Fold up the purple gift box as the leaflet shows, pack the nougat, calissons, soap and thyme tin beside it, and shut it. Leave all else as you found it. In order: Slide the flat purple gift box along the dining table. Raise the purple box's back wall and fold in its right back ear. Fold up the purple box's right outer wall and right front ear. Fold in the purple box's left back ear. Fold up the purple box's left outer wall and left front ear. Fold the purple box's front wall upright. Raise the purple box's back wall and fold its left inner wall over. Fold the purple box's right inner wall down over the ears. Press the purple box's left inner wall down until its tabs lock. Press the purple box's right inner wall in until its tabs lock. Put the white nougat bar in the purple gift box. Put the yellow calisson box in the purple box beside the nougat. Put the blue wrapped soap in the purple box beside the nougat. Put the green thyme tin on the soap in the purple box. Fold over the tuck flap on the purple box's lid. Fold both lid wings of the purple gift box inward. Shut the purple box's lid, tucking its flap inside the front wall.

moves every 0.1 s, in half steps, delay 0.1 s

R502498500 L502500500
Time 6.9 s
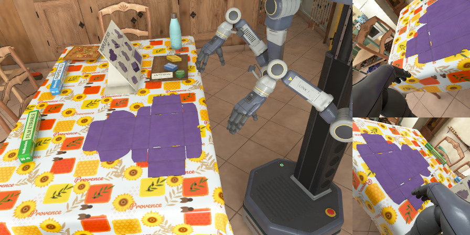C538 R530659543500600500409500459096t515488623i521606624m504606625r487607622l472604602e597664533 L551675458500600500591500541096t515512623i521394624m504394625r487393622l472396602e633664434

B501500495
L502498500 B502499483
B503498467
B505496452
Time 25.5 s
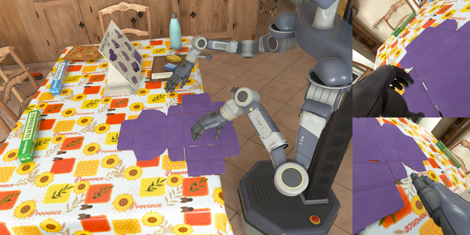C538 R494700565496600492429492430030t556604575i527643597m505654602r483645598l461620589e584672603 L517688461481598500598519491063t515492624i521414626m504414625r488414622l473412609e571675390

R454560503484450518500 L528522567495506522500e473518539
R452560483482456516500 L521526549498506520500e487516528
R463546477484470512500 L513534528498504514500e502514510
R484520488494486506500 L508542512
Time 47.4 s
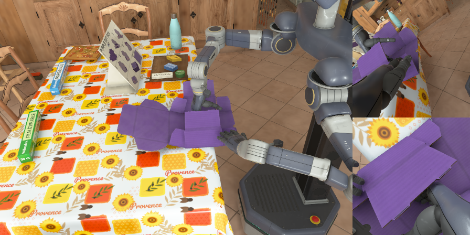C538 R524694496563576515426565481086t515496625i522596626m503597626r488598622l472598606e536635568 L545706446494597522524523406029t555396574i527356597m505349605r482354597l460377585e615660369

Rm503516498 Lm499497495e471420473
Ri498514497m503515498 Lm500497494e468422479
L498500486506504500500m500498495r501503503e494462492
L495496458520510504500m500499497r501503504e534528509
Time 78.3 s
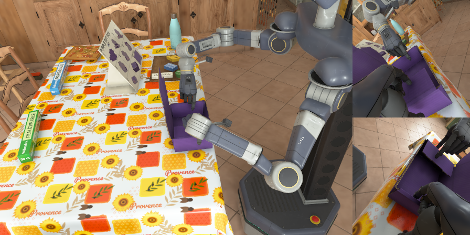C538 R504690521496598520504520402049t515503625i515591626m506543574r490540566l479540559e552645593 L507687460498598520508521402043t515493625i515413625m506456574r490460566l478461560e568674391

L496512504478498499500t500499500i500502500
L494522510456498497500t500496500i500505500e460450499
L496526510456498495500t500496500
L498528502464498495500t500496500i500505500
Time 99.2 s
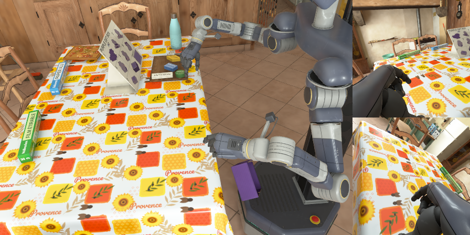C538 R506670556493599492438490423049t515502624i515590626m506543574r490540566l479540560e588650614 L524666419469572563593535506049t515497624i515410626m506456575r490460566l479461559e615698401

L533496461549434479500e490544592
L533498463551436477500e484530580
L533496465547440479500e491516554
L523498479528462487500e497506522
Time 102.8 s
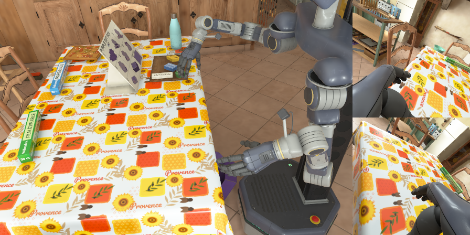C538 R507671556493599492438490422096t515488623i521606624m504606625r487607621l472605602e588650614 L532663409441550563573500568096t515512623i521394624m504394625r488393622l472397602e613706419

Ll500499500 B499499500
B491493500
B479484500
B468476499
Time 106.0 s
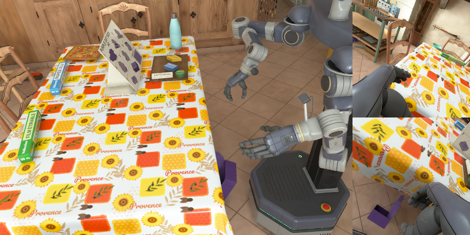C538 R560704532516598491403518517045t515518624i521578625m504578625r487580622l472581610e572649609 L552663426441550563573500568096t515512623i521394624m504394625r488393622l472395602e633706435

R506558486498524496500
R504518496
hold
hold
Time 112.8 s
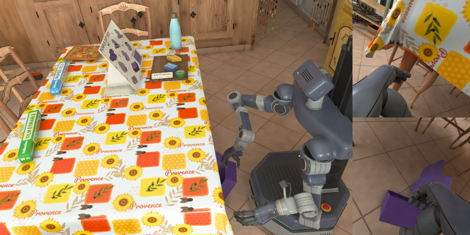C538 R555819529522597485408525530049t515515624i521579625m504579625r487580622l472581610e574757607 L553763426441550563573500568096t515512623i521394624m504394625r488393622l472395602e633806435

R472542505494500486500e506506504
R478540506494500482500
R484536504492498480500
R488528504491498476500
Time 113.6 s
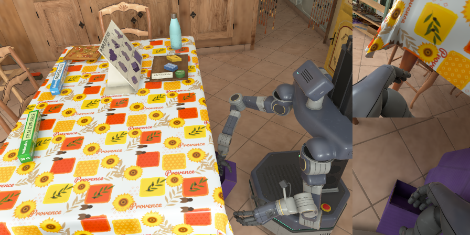C538 R548833531556579475424561523049t515515624i521579625m504579625r487580622l472581610e576762607 L553763426441550563573500568096t515512623i521394624m504394625r488393622l472395602e633806435

R502510502489496468500e494510486
R506512500491498474500e494510486
R510514500493498476500
R514516500492498478500
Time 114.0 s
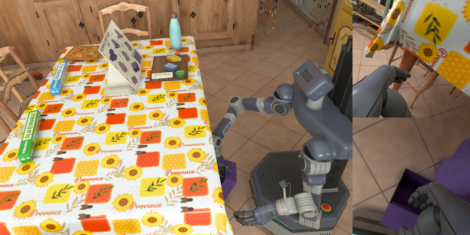C538 R550835531573561470440579515049t515515624i521579625m504579625r487580622l472581610e575765603 L553763426441550563573500568096t515512623i521394624m504394625r488393622l472395602e633806435

R518514498492498480500
R518512496492500482500
R512508498496500488500
hold
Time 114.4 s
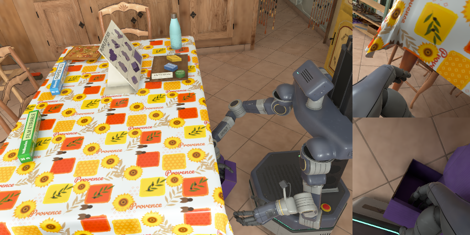C538 R553837530582548467453588510049t515515624i521579625m504579625r487580622l472581610e575769601 L553763426441550563573500568096t515512623i521394624m504394625r488393622l472395602e633806435

R500500500500500500500
hold
Rt500504500i500496500m500496500r500496500l500498500
R502498500t500505500i500495500m500495500r500495500l500497500
Rt500505500i500495500m500495500r500495500
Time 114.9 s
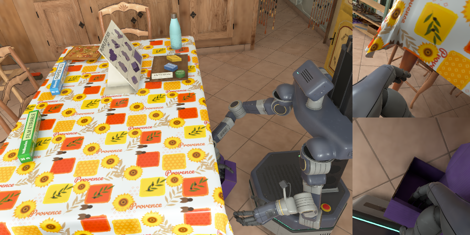C538 R554837530582547467453588510043t515518624i521576625m504576625r487576622l472579610e575769601 L553763426441550563573500568096t515512623i521394624m504394625r488393622l472395602e633806435

R502498500t500504500i500495500m500495500r500495500l500497500
R504496500t500503500i500495500m500495500r500495500l500497500
Rt500503500i500495500m500495500r500495500l500497500
R502498500t500503500i500495500m500495500r500495500l500497500
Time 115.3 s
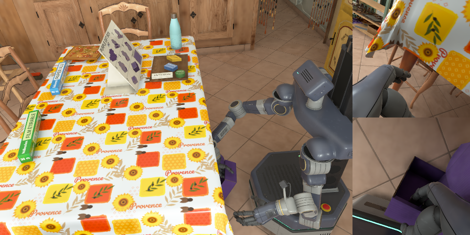C538 R554837530582547467453588510033t515522624i521569625m504569625r487570622l472576610e576769601 L553763426441550563573500568096t515512623i521394624m504394625r488393622l472395602e633806435

R502498500t500503500i500495500m500495500r500495500l500497500
Rt500504500i500495500m500495500r500495500l500496500
Rt500504500i500494500m500495500r500495500l500496500
Rt500504500i500494500m500495500r500495500l500496500
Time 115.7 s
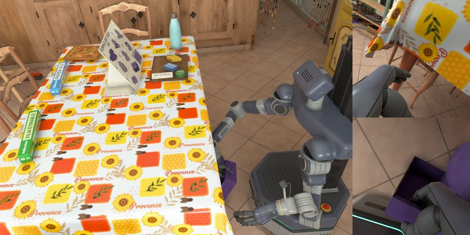C538 R554837530582547467453588510022t515526624i521563626m504563625r487564622l472571610e576769601 L553763426441550563573500568096t515512623i521394624m504394625r488393622l472395602e633806435

Rt500504500i500494500m500495500r500495500l500495500
Rt500504500i500494500m500495500r500495500l500495500
Rt500504500m500495500r500495500l500494499
Rt500504500i500500499m500495500r500495500l500494499
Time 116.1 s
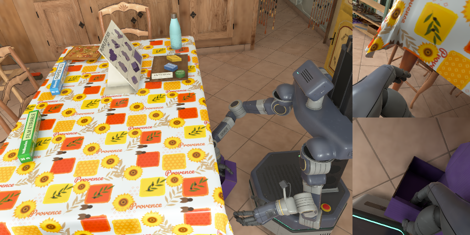C538 R554837530582547467453588510011t515531624i521556626m504557626r487558622l472565609e576769601 L553763426441550563573500568096t515512623i521394624m504394625r488393622l472395602e633806435

Rt500504500m500495500r500494500l500494500
Rt500502500i500502500m500499500r500499500l500495500
Rt500510497i500493499m500497498r500497499l501491500
Rt502521492i499487496m500495496r501496498
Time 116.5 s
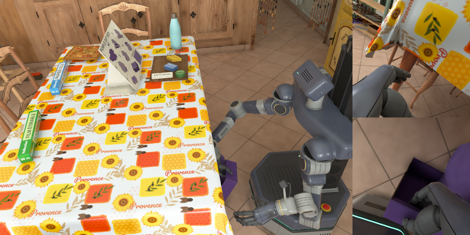C538 R554837530582547467453588510008t515532624i521556625m504555626r487555622l472557609e576769601 L553763426441550563573500568096t515512623i521394624m504394625r488393622l472395602e633806435

R502490500t503528488i499484494m500492496r501495498
R506480502t502526489l501498499
R508474504i499484493m501492496l501498499
R508474506
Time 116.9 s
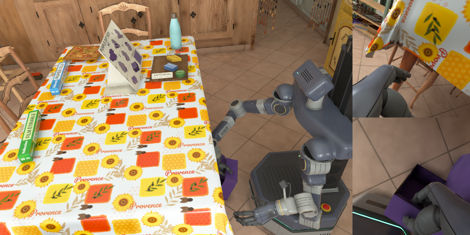C538 R555833531582547467453588510004t517536623i521555626m504554625r488553621l472553609e576768603 L553763426441550563573500568096t515512623i521394624m504394625r488393622l472395602e633806435

R510474512m501492496l501499500e504484516
R510476516
R508484512
hold
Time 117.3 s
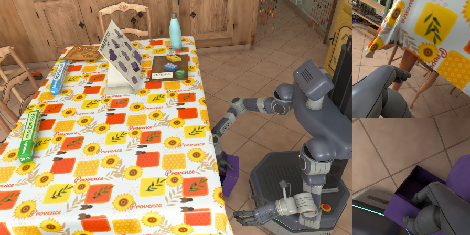C538 R557829533582547467453588510004t517536623i521555626m504554625r488553621l472553609e578765607 L553763426441550563573500568096t515512623i521394624m504394625r488393622l472395602e633806435

hold
hold
hold
R509492526496486516500
R519484554491472532500t500524490i499482492
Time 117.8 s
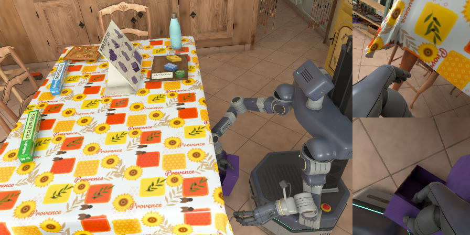C538 R558828534582548468452587508004t517536623i521555626m504554625r488553621l472553609e580765609 L553763426441550563573500568096t515512623i521394624m504394625r488393622l472395602e633806435

R523480563491468536500
R521482558491468536500e565478557
R519484554489468536500e569480552
R519486548489468534500e573484546
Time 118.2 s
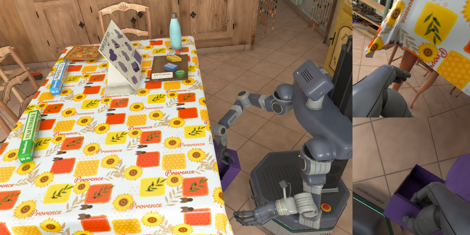C538 R562825548572568483430571488004t517535623i523555626m504553625r488553621l473553609e595760622 L553763426441550563573500568096t515512623i521394624m504394625r488393622l472395602e633806435

R515486540491468536500
R511488532491466534500
R505490526489462526500
R504492520490458518500
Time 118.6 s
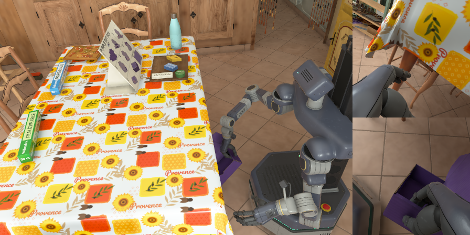C538 R564824557556583494421550464004t517535623i523555626m504553625r488553621l473553609e609759628 L553763426441550563573500568096t515512623i521394624m504394625r488393622l472395602e633806436

R502494514492456512500
R500496512494454508500t498524490m500493497
R498498512494452506500
R498496512494452506500e484490500
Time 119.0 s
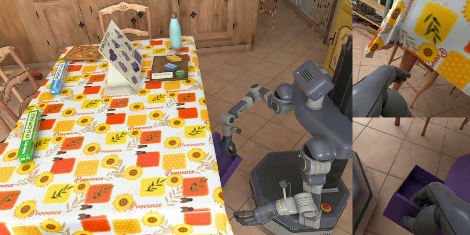C538 R564823561549587507435541436004t517535623i523555626m504553625r488553621l473553609e609758629 L553763426441550563573500568096t515512623i521394624m504394625r488393622l472395602e633806435

R498496510494452508500e484490500
R500496506494452508500e486496498
R500494504494452508500
R500492502492452508500
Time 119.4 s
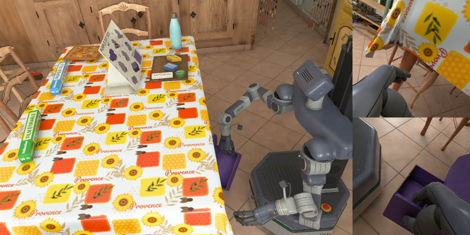C538 R563822563540590519462535414004t517535623i523555626m503553625r488553621l473553609e606756628 L553763426441550563573500568096t515512623i521394624m504394625r488393622l472395602e633806435

R498482502486456508500
R500468500478460508500
R500444498472462507500i496481491m501493496l501498499e508494504
R500422498468466507500e510490506
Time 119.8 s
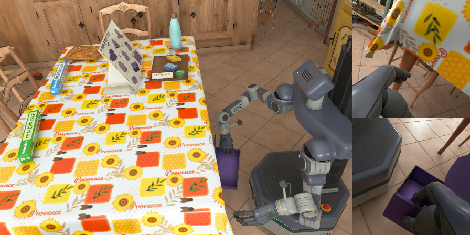C538 R563817563528594518491521403004t517535623i523555626m503553625r488553621l473553609e606756629 L553763426441550563573500568096t515512623i521394624m504394625r488393622l472395602e633806435

R502416494466476505500e514496504
R506418490466486501500e516504502
R508418484466492501500e516508502
R510418480466494501500e512510500
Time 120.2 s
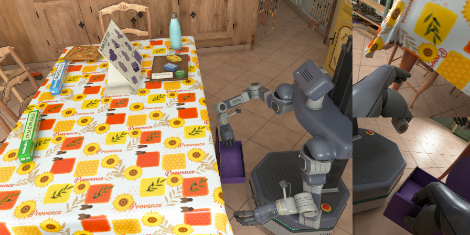C538 R563799561523597497507496400004t517535623i522555626m504553625r488552621l473553609e610756630 L553763426441550563573500568096t515512623i521394624m504394625r488393622l472395602e633806435

R515416474466494499500t497524490r500499500e506508498
R517420472468494499500e504508498
R512450482480496500500
hold
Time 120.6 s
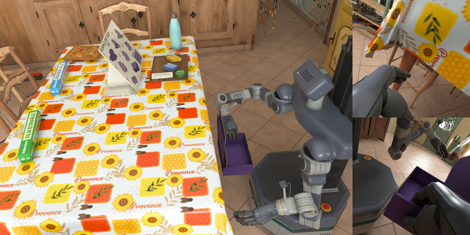C538 R566781554523594476511473404004t517535623i522555626m504553625r488552622l473553609e611758630 L553763426441550563573500568096t515512623i521394624m504394625r488393622l472395602e633806435

Rr500497499
hold
hold
hold
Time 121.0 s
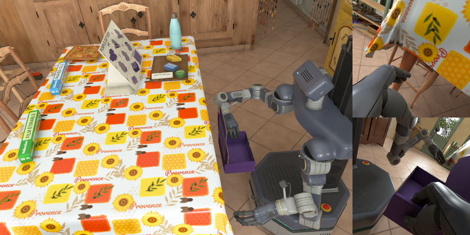C538 R566781554524594475511472405004t517535623i522555626m504553625r487552622l473553609e611758629 L553763426441550563573500568096t515512623i521394624m504394625r488393622l472395602e633806435

hold
hold
R502500498
Rt496523491
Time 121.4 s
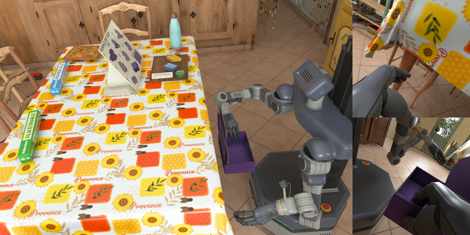C538 R566781554524594475511472405004t517535623i522555626m504553625r487552622l473553609e611758629 L553763426441550563573500568096t515512623i521394624m504394625r488393622l472395602e633806435

hold
hold
R500496500
R500492500e500494500 L502494500e500494504
